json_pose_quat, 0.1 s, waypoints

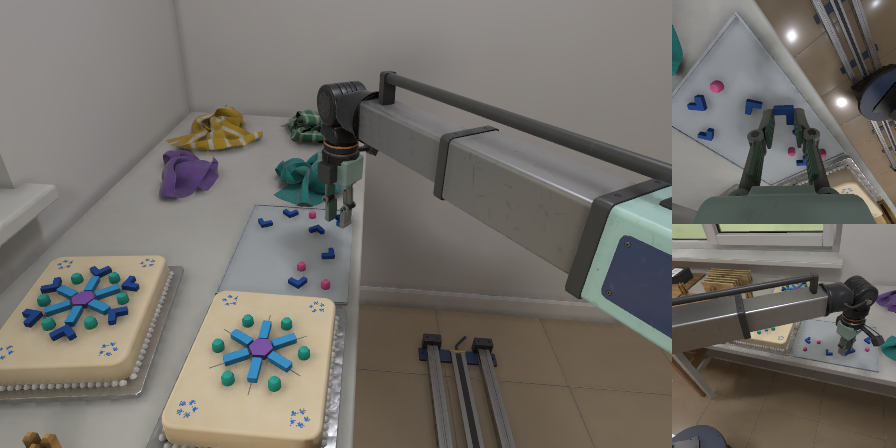R 858 -26 66, 0 0 -100, -95 -33 0, 25. Base. Camera 208 379 538, 72 -44 -54, -51 -86 3
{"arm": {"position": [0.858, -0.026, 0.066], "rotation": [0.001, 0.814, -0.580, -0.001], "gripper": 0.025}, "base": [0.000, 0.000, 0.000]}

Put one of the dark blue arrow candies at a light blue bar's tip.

{"arm": {"position": [0.808, 0.027, 0.096], "rotation": [0.001, 0.883, -0.469, -0.001], "gripper": 0.022}}
